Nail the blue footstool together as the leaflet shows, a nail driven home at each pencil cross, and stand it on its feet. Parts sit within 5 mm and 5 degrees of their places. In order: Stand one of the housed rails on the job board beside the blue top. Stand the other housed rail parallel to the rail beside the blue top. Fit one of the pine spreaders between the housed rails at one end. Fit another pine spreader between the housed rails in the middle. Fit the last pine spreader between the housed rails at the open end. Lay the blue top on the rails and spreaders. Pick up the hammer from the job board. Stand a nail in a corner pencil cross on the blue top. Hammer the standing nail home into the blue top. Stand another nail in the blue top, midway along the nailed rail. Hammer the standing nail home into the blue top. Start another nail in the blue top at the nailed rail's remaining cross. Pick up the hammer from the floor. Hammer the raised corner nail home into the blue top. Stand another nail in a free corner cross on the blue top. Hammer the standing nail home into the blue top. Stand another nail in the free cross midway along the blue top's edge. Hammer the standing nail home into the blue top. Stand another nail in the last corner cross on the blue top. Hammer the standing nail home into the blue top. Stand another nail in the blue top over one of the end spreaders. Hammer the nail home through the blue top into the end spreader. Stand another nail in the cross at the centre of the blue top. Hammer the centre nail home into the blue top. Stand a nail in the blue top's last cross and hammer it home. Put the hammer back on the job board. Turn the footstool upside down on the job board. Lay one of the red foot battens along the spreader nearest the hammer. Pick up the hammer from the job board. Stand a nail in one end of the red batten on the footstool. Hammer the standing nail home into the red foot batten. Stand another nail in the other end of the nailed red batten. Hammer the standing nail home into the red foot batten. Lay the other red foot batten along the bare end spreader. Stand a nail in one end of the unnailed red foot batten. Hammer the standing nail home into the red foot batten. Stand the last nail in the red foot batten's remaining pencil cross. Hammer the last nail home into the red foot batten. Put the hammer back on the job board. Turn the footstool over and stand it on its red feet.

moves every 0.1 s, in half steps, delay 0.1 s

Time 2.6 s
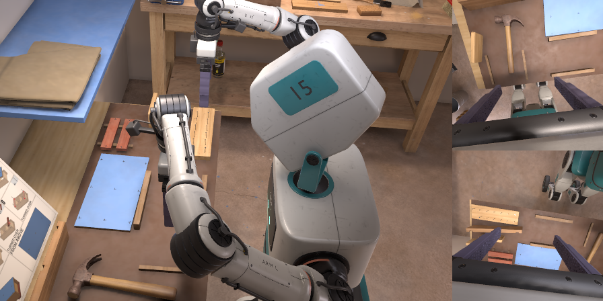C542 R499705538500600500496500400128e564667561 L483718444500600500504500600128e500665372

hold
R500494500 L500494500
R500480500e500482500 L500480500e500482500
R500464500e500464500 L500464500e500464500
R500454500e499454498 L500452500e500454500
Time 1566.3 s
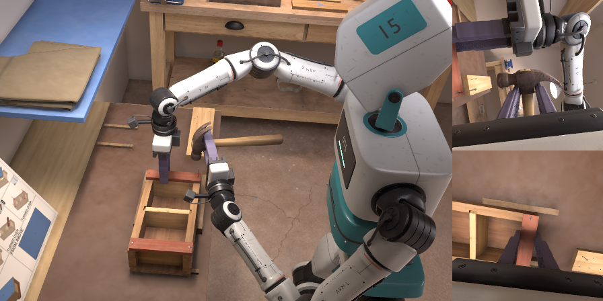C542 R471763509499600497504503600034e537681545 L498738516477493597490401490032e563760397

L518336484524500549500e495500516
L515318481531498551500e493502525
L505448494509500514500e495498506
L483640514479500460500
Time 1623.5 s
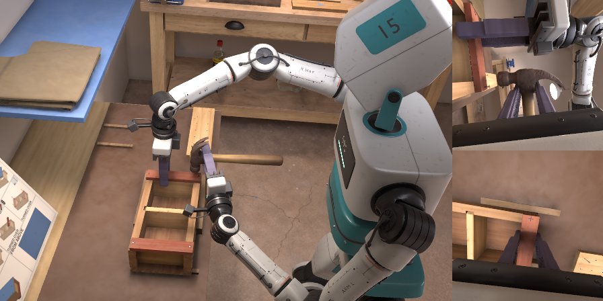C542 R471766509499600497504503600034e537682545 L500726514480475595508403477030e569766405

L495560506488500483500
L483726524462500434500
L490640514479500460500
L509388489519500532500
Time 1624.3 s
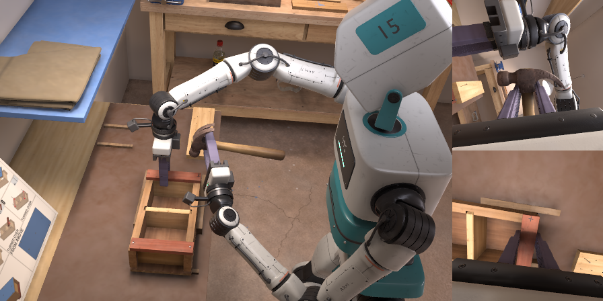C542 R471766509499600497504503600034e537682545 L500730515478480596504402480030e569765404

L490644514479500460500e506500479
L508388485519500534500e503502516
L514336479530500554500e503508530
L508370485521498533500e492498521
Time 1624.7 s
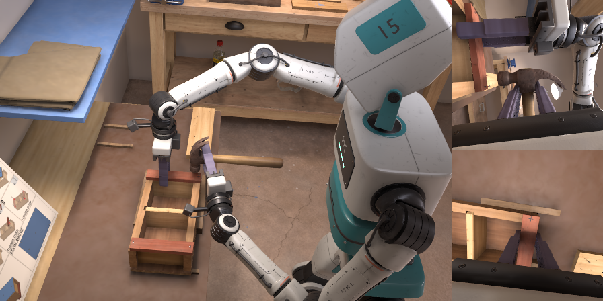C542 R471766509499600497504503600034e537682545 L500726514479476595508403477030e569766405

L496560508490500482500e504500486
L483724526464500434500
L490642514479500460500
L508390487517500532500
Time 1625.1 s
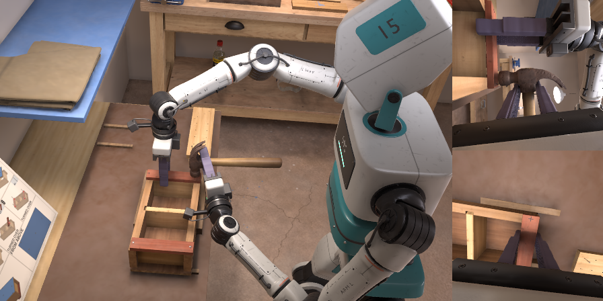C542 R471766509499600497504503600034e537682545 L499744516476488596489402485031e570766403

L512336479523500552500
L508372485519500532500
L494562508488500483500e500496481
L481726527462500434500e501494462
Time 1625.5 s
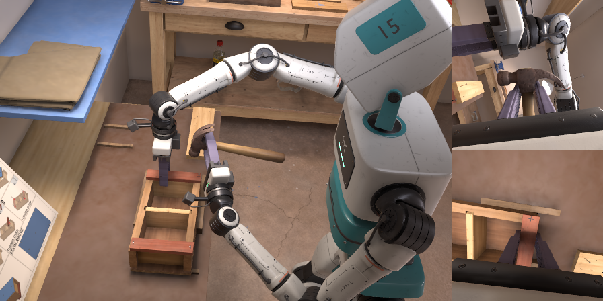C542 R471766509499600497504503600034e537682545 L500730515479479595504402480030e569765403

L490642514478500459500e506500479
L508388485519500534500e502504514
L514360479513500546500
L510432484482500516500
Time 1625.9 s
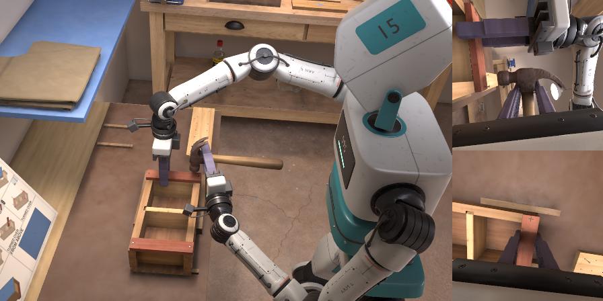C542 R471766509499600497504503600034e537682545 L500728514478480596506402481030e567764402

L504542492460498487500
L498534494475498489500
hold
L500496500
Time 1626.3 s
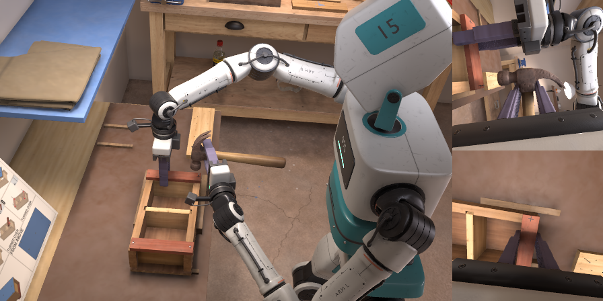C542 R471766509499600497504503600034e537682545 L501734513477500597501400500030e560757391

hold
L500486500511500501500
L502458499534502508500e552552557
L503438495552502513500e579572603
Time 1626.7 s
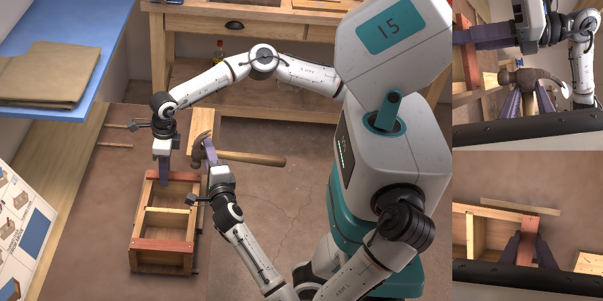C542 R471766509499600497504503600034e537682545 L501730513479489597503401489030e565762396

L501442491552500511500e570554602
L500466494530500507500
L493544504500500487500
L482688523470500445500
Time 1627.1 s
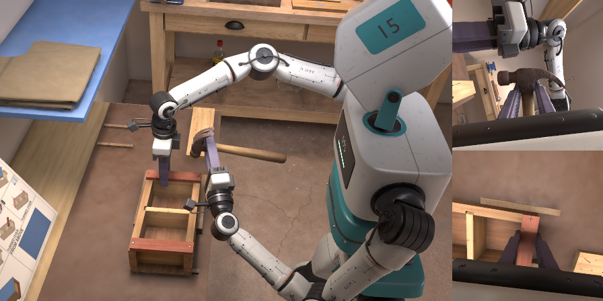C542 R471766509499600497504503600034e537682545 L500726512479468592504405468030e574769409

L486698521467500443500
L505466496506500511500e498500501
L516350484520500548500e485496519
L510346484526500542500e487498531
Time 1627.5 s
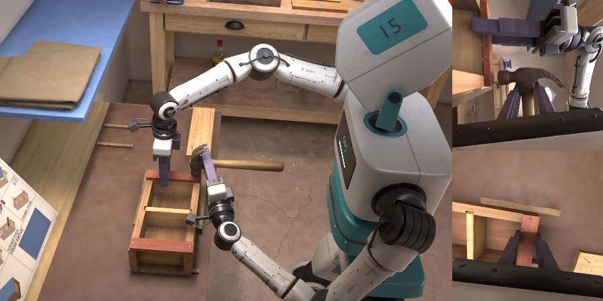C542 R471766509499600497504503600034e537682545 L500729513478470593502405469030e575769408

L502500499500500500500e499500498
L484686522472500446500e514502464
L486694521469500443500e510500465
L503464495506500511500e502502508
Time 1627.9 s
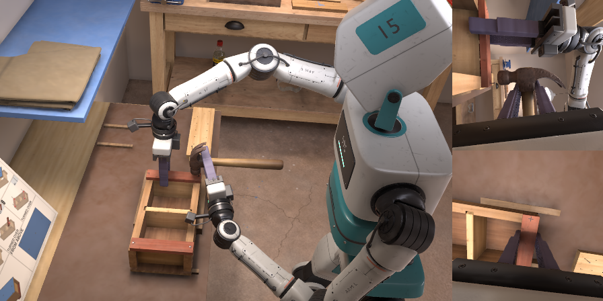C542 R471766509499600497504503600034e536683545 L499743514473481594485404476030e575769405

L513350481523500552500e491500530
L509346482528500543500
L502498499500500500500
L484682522470500446500
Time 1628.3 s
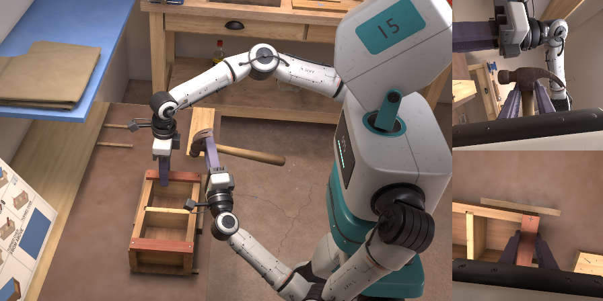C542 R471766509499600497504503600034e537682545 L501727512478469592504405469030e574769408

L484694522469500443500
L503464495507500510500e502500506
L515352483522500550500e488498523
L509346482526500542500
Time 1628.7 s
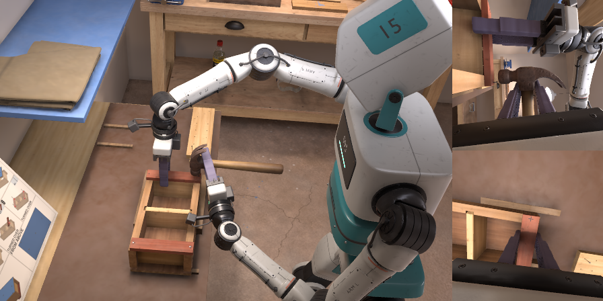C542 R471766509499600497504503600034e537682545 L500729513478469593502405469030e575769408

L500498500500500500500
L483682520471500448500
L486694521470500445500
L505462494507498510500
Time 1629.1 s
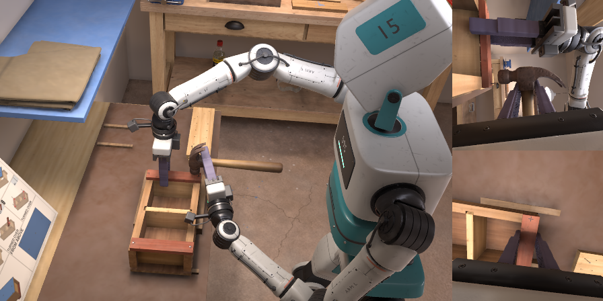C542 R471766509499600497504503600034e537683545 L499743514474481595485404476030e575769406

L513350481522500550500e491498526
L507346483528500542500e484496530
L502496499500500500500
L486682521471500448500
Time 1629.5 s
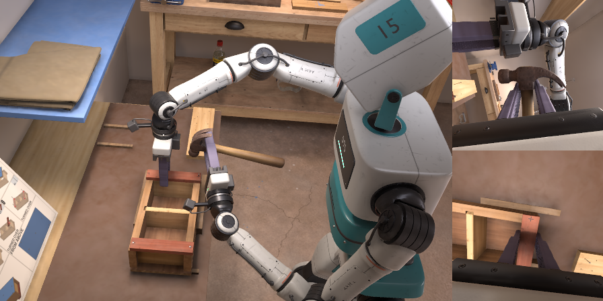C542 R471766509499600497504503600034e537683545 L501727512478469593503405469030e574769408

L485692519470500445500
L503464495507500510500
L513350481523500552500e492500528
L509344482528500543500e486496530
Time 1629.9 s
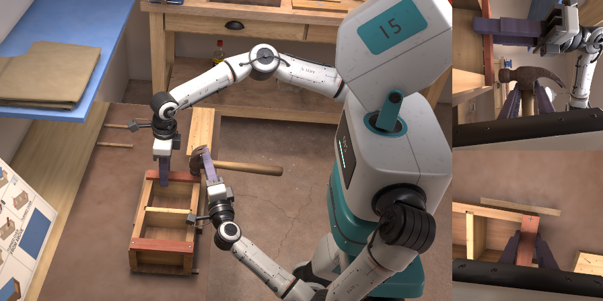C542 R471766509499600497504503600034e537682545 L500730513478470593502405469030e575769409

L502498499500500500500e499498496
L484684522470500446500e514504466
L484694522470500445500e510502465
L502462493508498512500
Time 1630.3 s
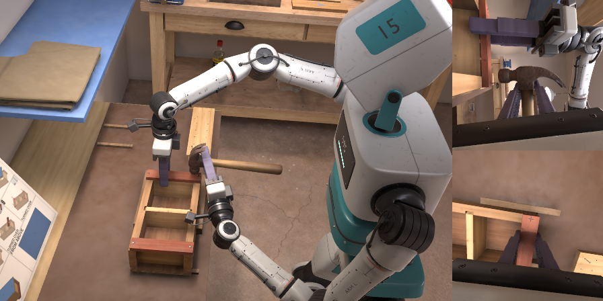C542 R471766509499600497504503600034e537683545 L499745515474482595485404477032e575769405

L513348481516500550500
L513382489491504530500
L505508503451500499500
L496550501452496488500
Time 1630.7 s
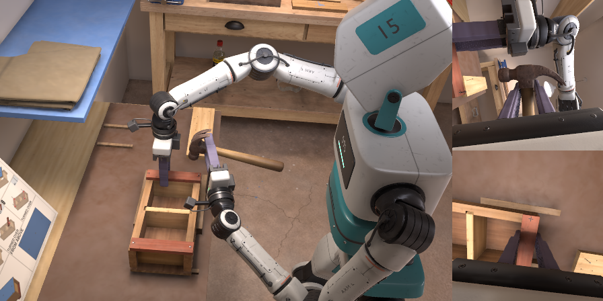C542 R471766509499600497504503600034e537683545 L501731513478489597503401489029e565762397

L495522497477498493500
hold
L500496500
hold
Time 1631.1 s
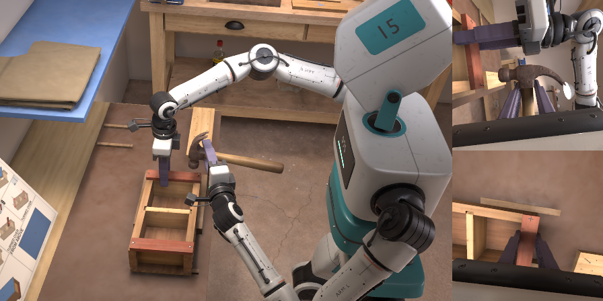C542 R471766509499600497504504600034e537683545 L500734513477500597499400500029e561758392

L508494499495500523500
L527486500485500566500
L539484498477500600500e505492475
L535486497474500611500e500488475
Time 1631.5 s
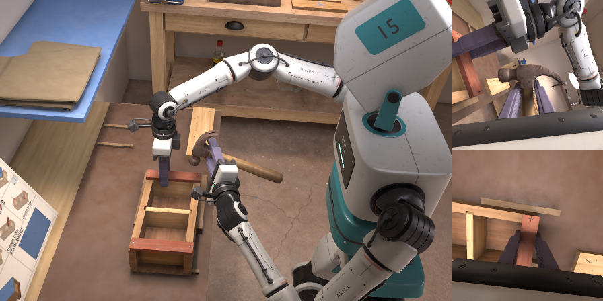C542 R471766509499600496504504600034e537682545 L505732513477500597542410509029e562757389

L525488498474500611500e495486478
L521492500474500609500e491484480
L515492500480500588500
L506496498489500545500
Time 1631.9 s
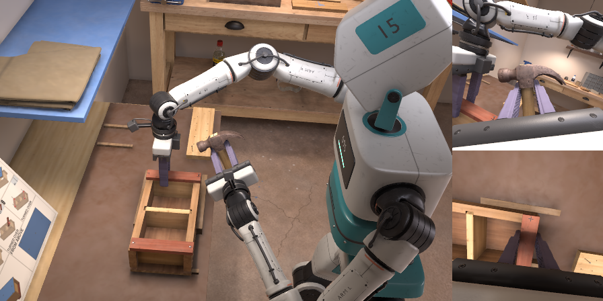C542 R471766509499600496504504600034e537682545 L510730513478499597592468521029e561754385

L502500499497500511511
hold
hold
hold
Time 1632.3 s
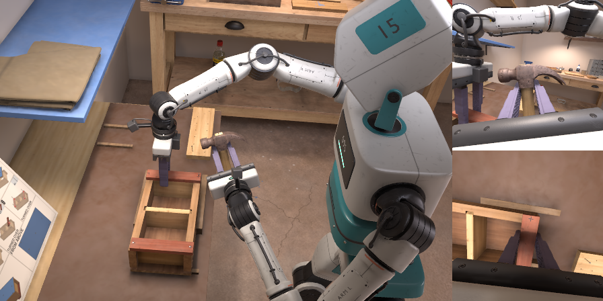C542 R471766509499600496504504600034e537682545 L511731513478500597594473521041e561754384

hold
hold
L500498500500500500460
hold
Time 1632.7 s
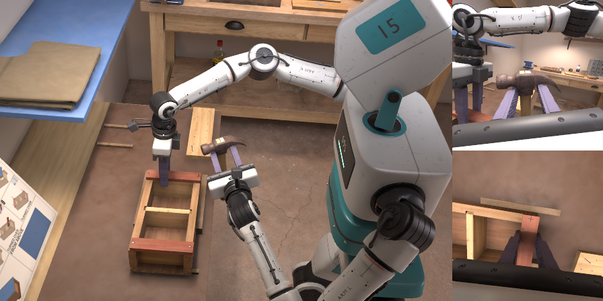C542 R471766509499600496504504600034e537682545 L510730512477500597594473522041e561754384

hold
hold
hold
hold
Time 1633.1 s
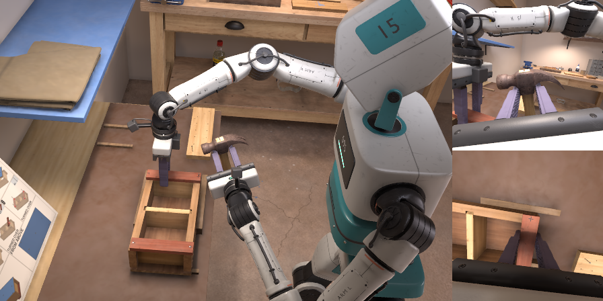C542 R471766509499600496504504600034e537682545 L511730513478500598594473521033e561754384

L494500500506498479500
L487502500515500434500
L482506502523500400500
L478506503526500391500
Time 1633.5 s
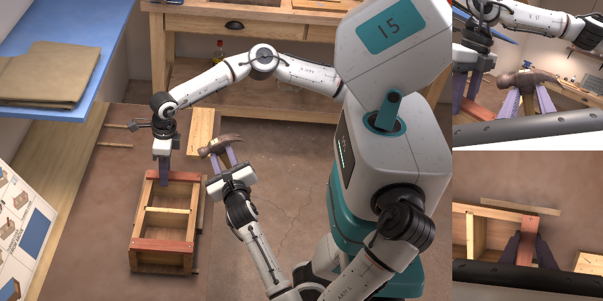C542 R471766509499600496504504600034e537682545 L508731513477500597573434517033e562756387

L471510503526500391500
L461512502526500391500
L463512501520500412500
L479504500511500455500
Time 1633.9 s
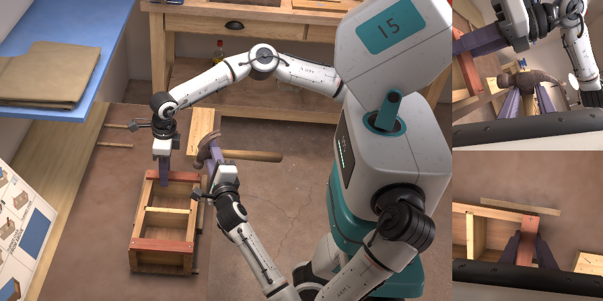C542 R471766509499600496504504600034e537682545 L501734513478500597505400501033e561758392

hold
L500498500500498500500
hold
hold
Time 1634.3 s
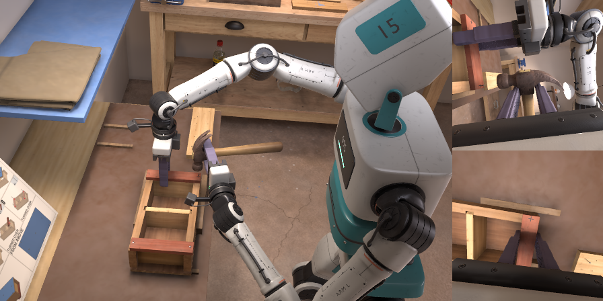C542 R471766509499600496504504600034e537682545 L500734513477500597500400499032e561758392

L501466502524502509500e529532537
L500432500550504520500e563562591
L497432497552502519500e563554606
L497458497531500511500
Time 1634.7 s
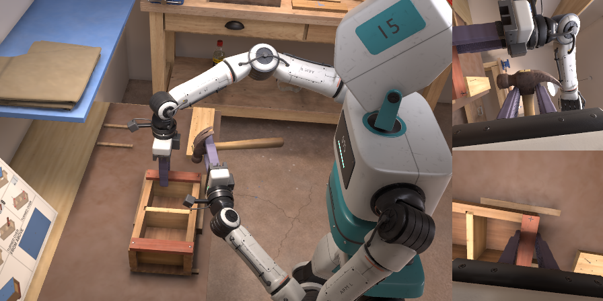C542 R471766509499600496504504600034e537682545 L500724513480471594510404472032e571767407

L495530504501498491500
L486676521471500448500
L484714524466500439500
L501494497503500501500e502502499
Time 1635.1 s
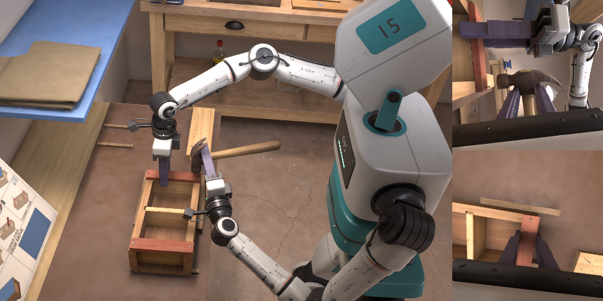C542 R471766509499600497504503600034e536683545 L498743515474482595488403478033e574768407

L515352483520500548500e486496517
L509338482527500546500e487498531
L504478499504500505500e496498501
L488672521474500452500
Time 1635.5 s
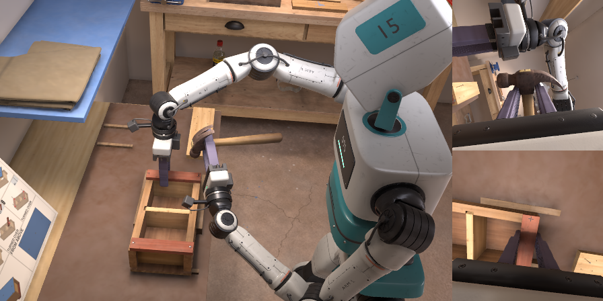C542 R471766509499600497504503600034e537683545 L500726513479470593508405471032e572768408

L484712524466500439500
L501492497503500501500
L515354483520500548500
L509338482529500545500
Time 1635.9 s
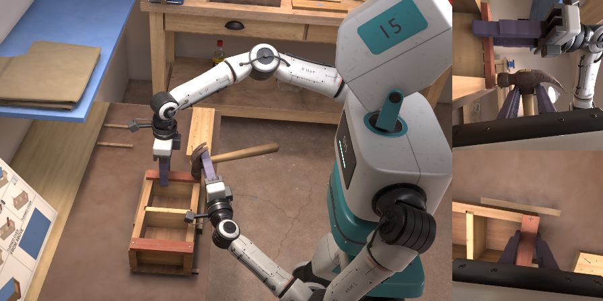C542 R471766509499600497504503600034e537682545 L499730513478473594504404473032e574768408

L501476497504500505500
L485668519474500452500e510502465
L484710524466500439500
L501494496503500503500
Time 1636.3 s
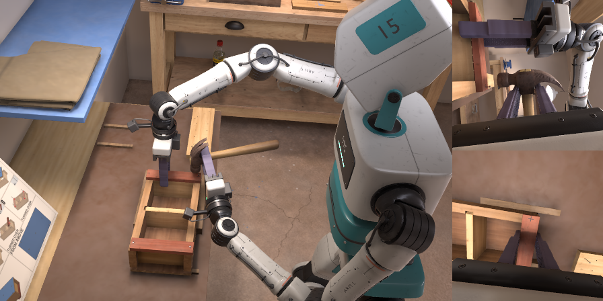C542 R471766509499600497504503600034e537683545 L498743515474482595488403479032e574768406

L515352483520500550500
L509338482527500544500
L503476497504500505500
L485670517474500452500e513502469
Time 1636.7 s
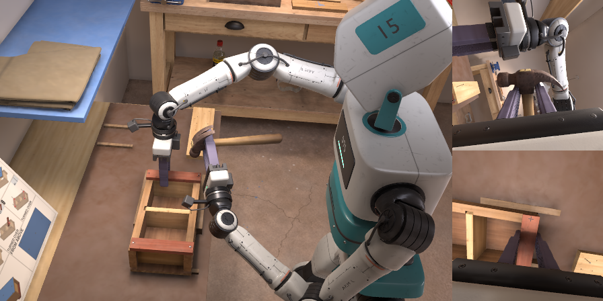C542 R471766509499600497504503600034e537683545 L500726513479471593508404472032e572768409

L484710524466500439500e507498462
L501492497503498503500e502500499
L515352483522500550500
L509338482528500543500
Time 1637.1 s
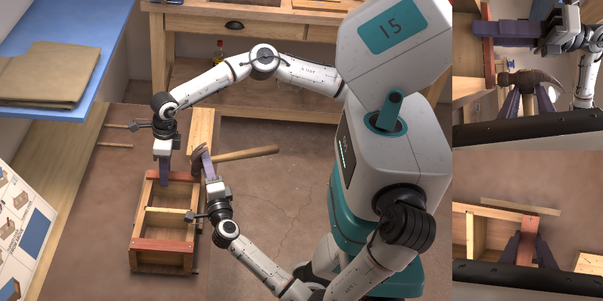C542 R471766509499600497504503600034e537682545 L499731514478472594504404473032e573768408

L503476497502500506500
L486670517474500452500
L484710522468500439500
L502492499503500503500e500500500
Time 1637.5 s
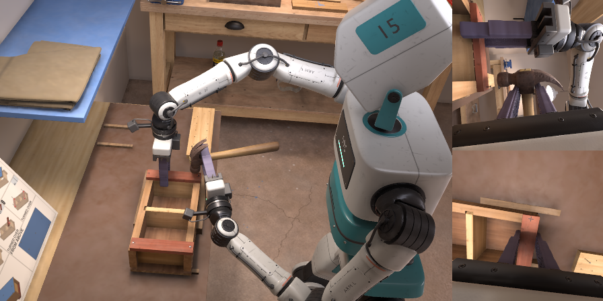C542 R471766509499600497504503600034e537683545 L498744515475484595487403480031e573768406

L513350481523498552500
L509336481529498545500
L503476497503500503500
L485670519472500450500
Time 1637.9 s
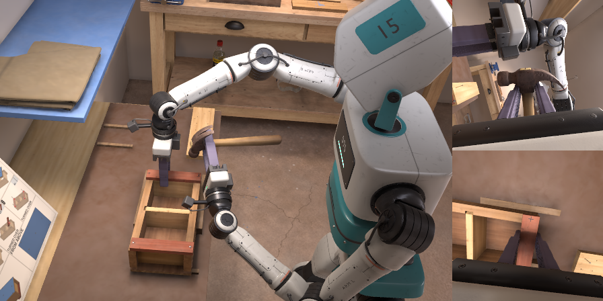C542 R471766509500600497504503600034e537683545 L500726513479470593507405471031e572768408

L484710522466500439500
L501492497503500503500e503502501
L515350481522500550500e490498520
L510338480529500545500e489498531
